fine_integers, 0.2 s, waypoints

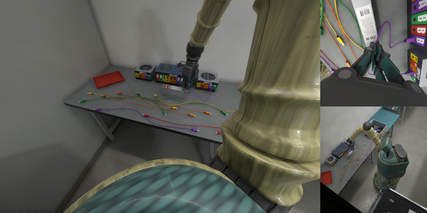R 565 -457 109, 0 1 -100, 24 -97 -1, 3. Base. Head -27 46. Camera 122 -37 527, 62 -31 -72, -45 -89 0
56539,-45733,10934,-31088,-3709,-48,333,0,0,0,-4689,8098

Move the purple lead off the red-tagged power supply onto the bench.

53631,-48215,10799,-30893,-5477,38,0,7,0,5,-4661,8098
